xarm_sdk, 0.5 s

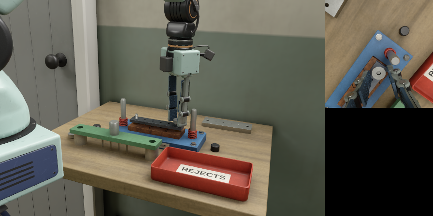R 480 -59 83, 1 0 -100, -35 -94 0, 36. Base. Camera -134 -499 355, 74 59 -31, 63 -77 3
arm.set_servo_cartesian([480.0, -59.0, 83.3, 179.9, -0.4, -20.3])
arm.set_gripper_position(223)
base.move(0.0, 0.0, 0.0)

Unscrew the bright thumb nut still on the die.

arm.set_servo_cartesian([482.5, -56.8, 82.9, 179.9, -0.3, -82.5])
arm.set_gripper_position(240)
